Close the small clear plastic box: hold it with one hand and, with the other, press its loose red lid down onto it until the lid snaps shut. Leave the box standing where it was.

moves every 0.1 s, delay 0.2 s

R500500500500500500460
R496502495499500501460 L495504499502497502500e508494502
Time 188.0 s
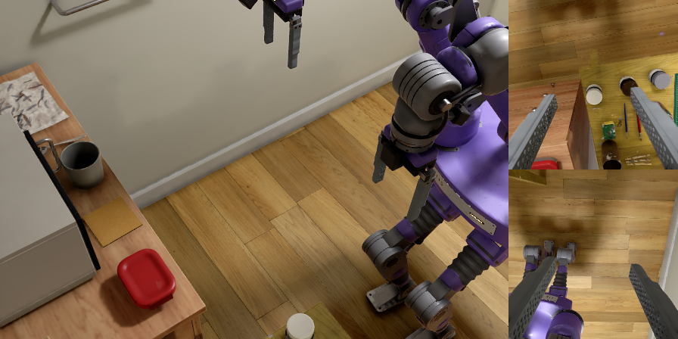C551 R513700490500600500449500586080e589689518 L558702400500600500550500414080e624697433

R491506486498500503460e502500498 L487510497505493504500
R483511475496499506460e501502496 L478519495509487507500
R477515466495499508460e502501495 L469526494514481510500
R474516461494499509466e505497496 L465527493517478511500e491516486
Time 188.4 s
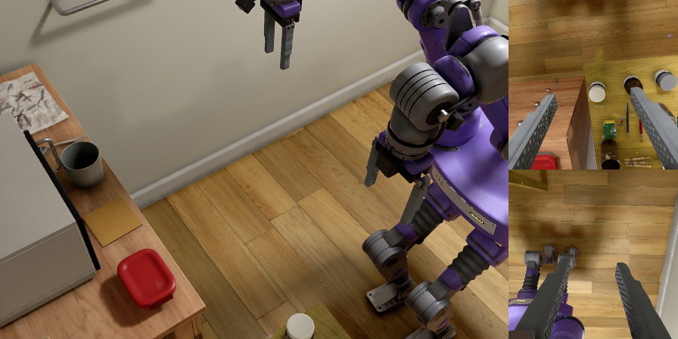C551 R510702486497600498449500586042e590688518 L554705399496600505557507418080e621700431

R473517459493498510500e508493497 L463529492517478511500e487519483
R473517460493498510500e505496496 L463529493518477511500e488524485
R473517461493499510500 L464529494518477511500
R473517460494499510500e497502493 L465528494519477511500
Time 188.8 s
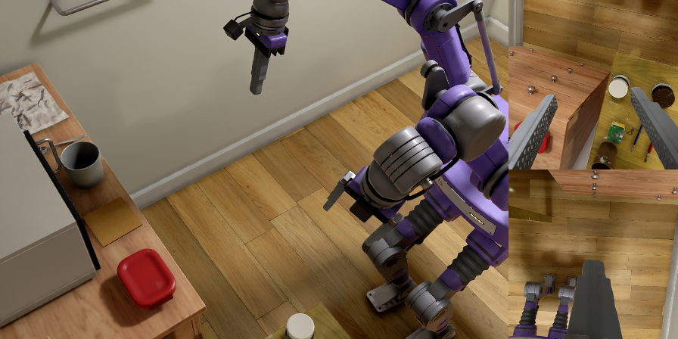C551 R499710469483598488447501585000e590689515 L538717396478594526577533445080e614714421

R474517460494499509500e501495494 L465528493520477509500
R473516460493499509500e503490496 L465526493521477508500
R473519461493499510500e500496495 L464529493521478508500
R474518462493499510500e497502493 L465527494522479507500
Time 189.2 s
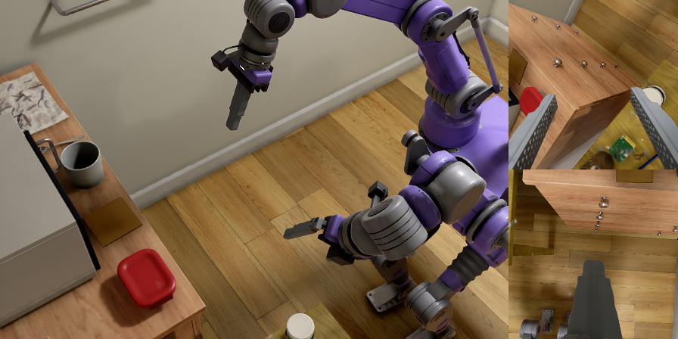C551 R487717451470593479445501584000e587693511 L521729392456580542584553487080e608734410

R474517462493498510500 L465526494523480505500
R473517461494498510500 L463526492525481504500
R473518461494499509500 L462526492526481504500
R474519462493499509500e493507492 L463526492526482504500e500535502
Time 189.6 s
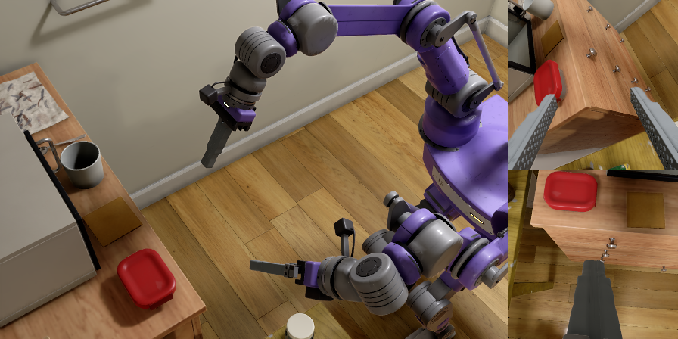C551 R475725434457585469443501582000e586694508 L505741389436559549576556533080e606758405

R474519463493499510500 L464526494526484504500
R474520464494499510500e489513486 L465527495527484504500e498510504
R475520463494498510500e489507487 L466527496528483505500e497503505
R476519466494498509500e493496490 L470526498527482507500e496501505
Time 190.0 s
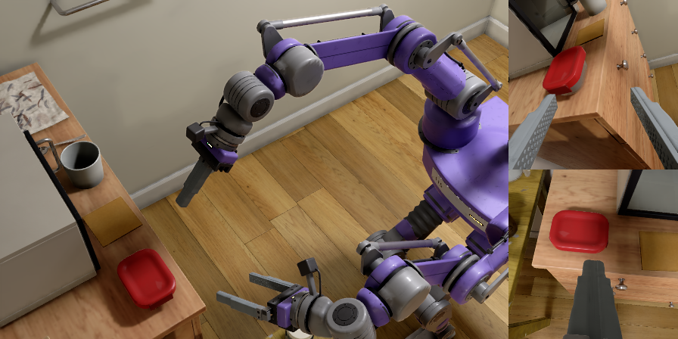C551 R463734417446575461442501581000e580703501 L489753386422536551562537569080e606774405

R479520472494499508500e496487493 L476526501525482508500e496500505
R484517480495499507500e501473499 L483521504520482508500e497497504
R489514487497499505500e504463502 L492517507515483508500e497495504
R494509493498500503500e505458504 L500512508510484507500e498493502
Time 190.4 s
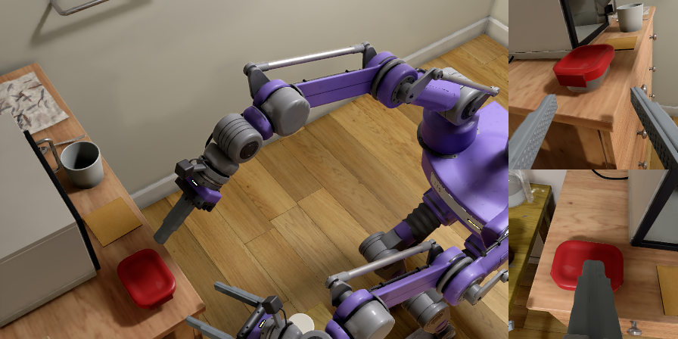C551 R453743403438564454440500580000e572720493 L473762383416518551552507585080e604780408

Re507454506 L506508507e500492501
Re506454506 Le500491500
Re506456506 Le500491500
Re505456505 Le500490500
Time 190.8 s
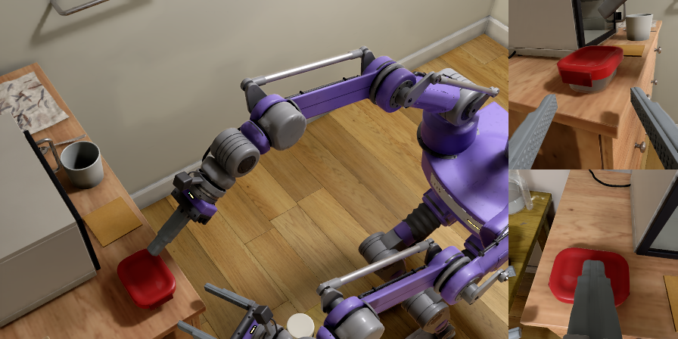C551 R451746401436560452440500580000e572722492 L470765383415514550551500586080e603781409

Re505456505 Le500490500
Re505456505 Le500490500
Re502488502 Le499497501
Re499503500 Le499507501
Re498511498 L499500500500500500500
R499500499
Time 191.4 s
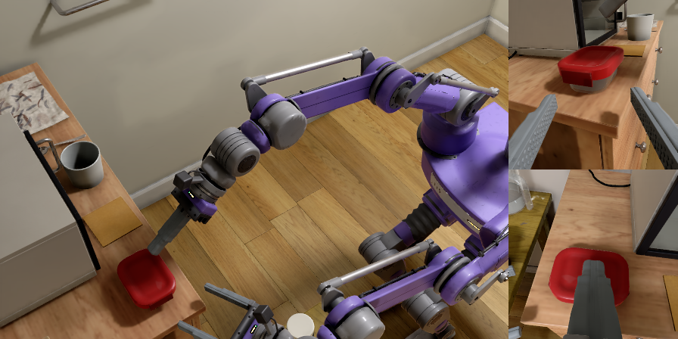C551 R451746401436560452440500580000e571725492 L470765383414514549549499587080e603783409

R496506497499500501500
R495510497
hold
L500500500
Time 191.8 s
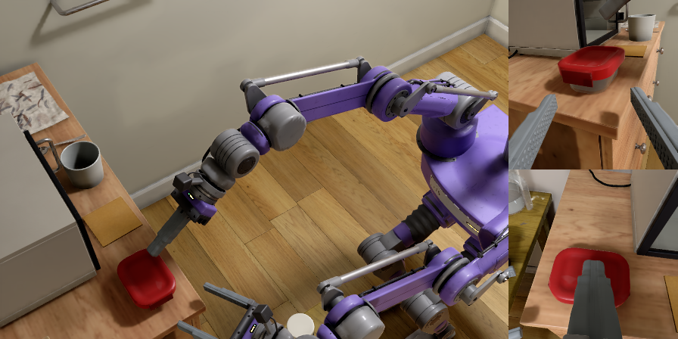C551 R450747400436559452440500580000e570728491 L470765383414514549549499587080e603783409

hold
hold
R498503498 L495505503500501501500
R496507496499500501500 L487512508500502502500
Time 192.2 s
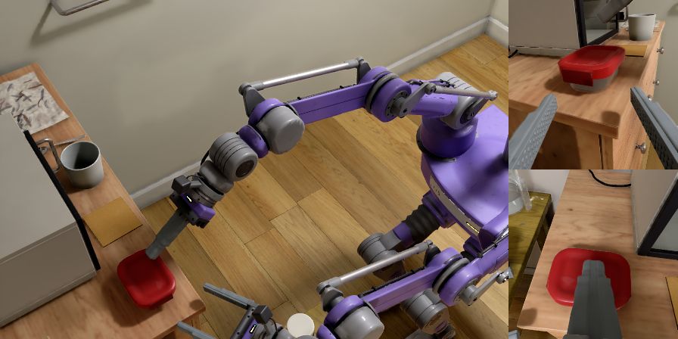C551 R450748400436559452440500580000e570729491 L470765383414513549549499587080e603782409

R493511494499500502500 L478514512501500503500
R492512494499500502500 L473510515502496503500
R494513495498500502500 L472506516501494502500
R495513496 L473503516501493502500
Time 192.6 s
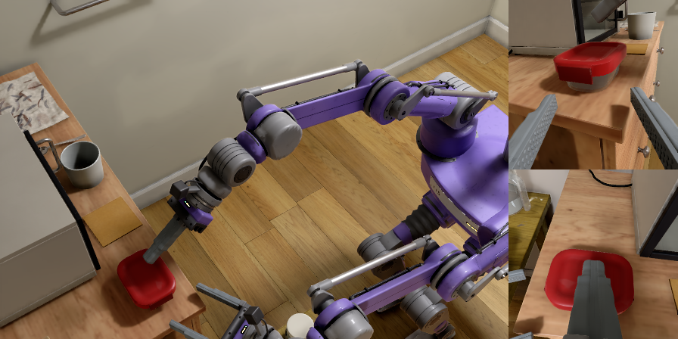C551 R448751398435558451440500580000e569731490 L464769386414511550550500587080e602780411

R496510497499500501500 L477501513500494502500
R498508498499499501500 L482500509500495501496
R500505499 L490500505500496500500
R500502500 L496500503
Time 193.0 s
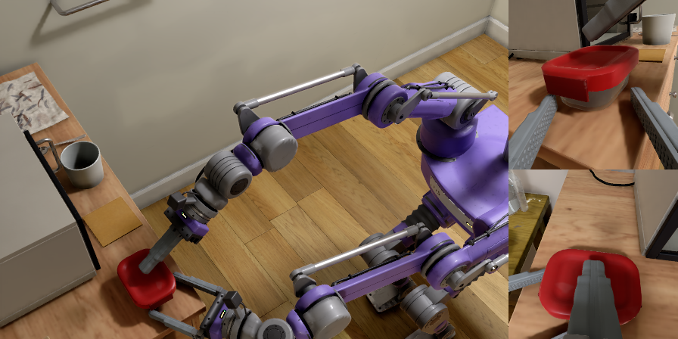C551 R446756396433555450440500580000e568732490 L453771393410507542542500591080e598778416

L499500500500499500496
R500501500 L500500499500499500496
L500500500500500500496
L500500500500500500496
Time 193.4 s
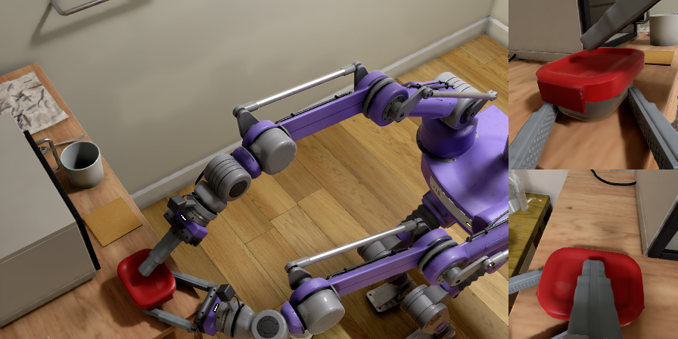C551 R445757396433555449439500579000e569731490 L450771394408507539539500592074e597779418

hold
hold
R500501500e502489501 L500500500500500500496
R500505500
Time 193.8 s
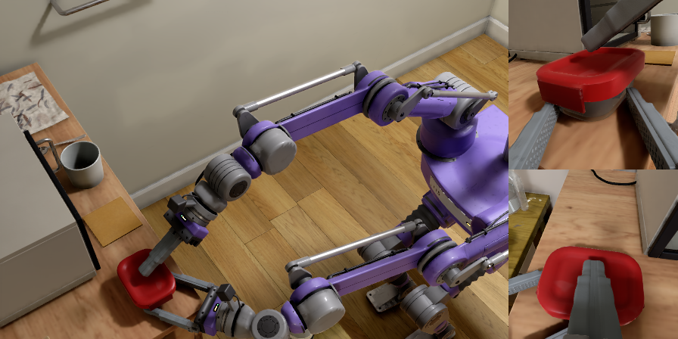C551 R446758396434555449439500579000e569731490 L450771394408507538538500592071e597779418

R500510500
R499513500
R499511500
R499512500
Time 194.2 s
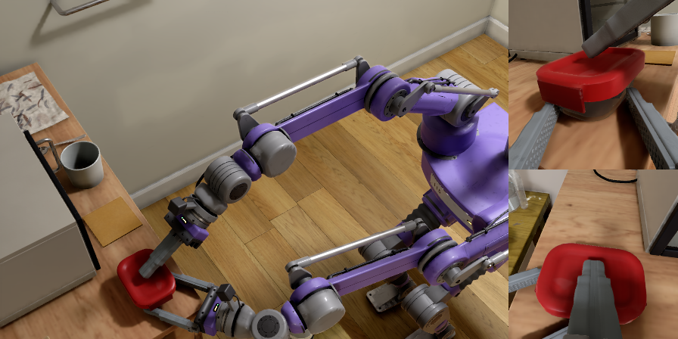C551 R446760396433555449439500579000e569728491 L450771394408507538538500592070e597779418

R498515499
R497516498
hold
hold
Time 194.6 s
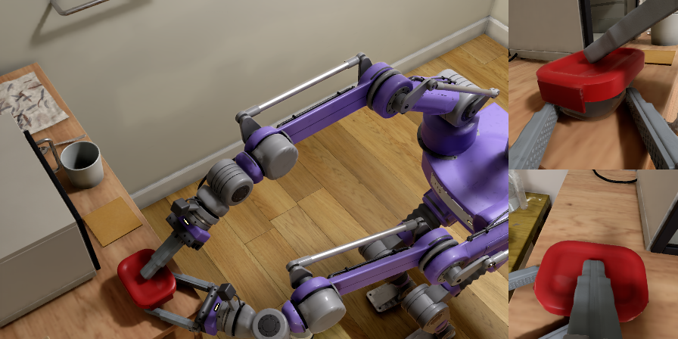C551 R446761396432552448439500579000e570726492 L450771394408507538538500592070e597778418

R498509499 L499500500500501501510
R500502501 L500500499
R503491502 L500500499500501500500
R506479505 L501499499
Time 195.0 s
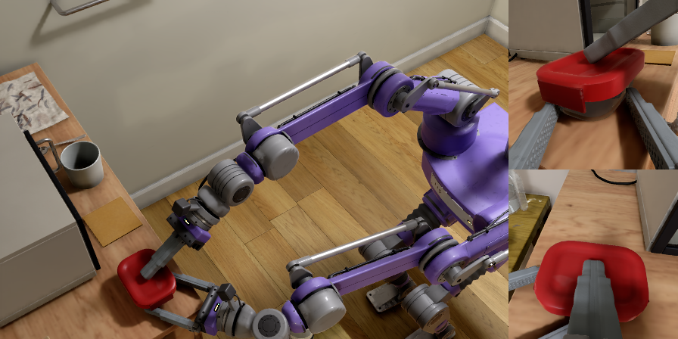C551 R446761397432552448439500579000e570726492 L450771394408507538538500592070e597778418

R510472507 L504499498500501500500
R512472508 L507500496500502500500
R512474508 L516501491500505500500
R511475508 L526500486500508500500
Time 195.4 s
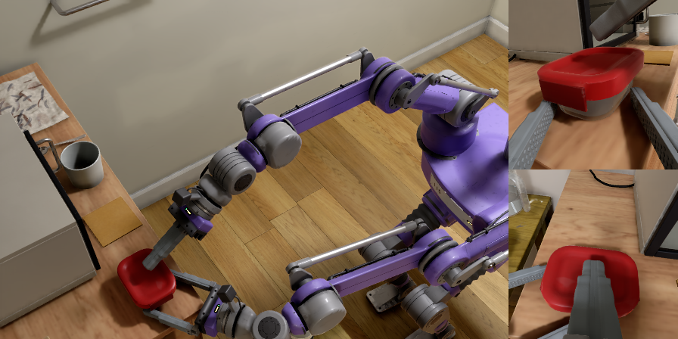C551 R448753399433554449439500579000e572723493 L451770394408507539540500592080e597778418

R510479507 L534498481500510499500
R508483506 L536496479500510499500
R506487505 L532491481499507498500
R504491504 L524487486498504498500
